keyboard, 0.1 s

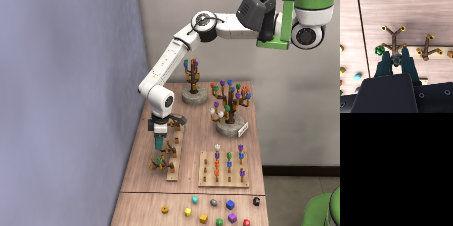R -141 987 1112, -17 99 -2, -7 0 100, 20. Base. Camera 1149, -6 60 80, 100 10 0

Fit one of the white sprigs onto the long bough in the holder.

> a11 f5 s7 q1 x20
